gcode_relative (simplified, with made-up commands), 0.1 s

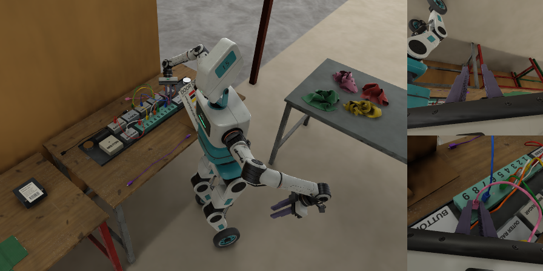R 185 -530 61, 19 69 -70, 96 -26 0, 14. L -2 556 225, 50 -30 -81, 52 85 0, 31. Base. Camera 623 1131 1496, -28 -64 -72, -93 35 5

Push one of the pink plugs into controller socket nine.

T1 G91 G1 X0.0 Y0.0 Z3.0 A0.0 B0.0 C0.0 S0.0
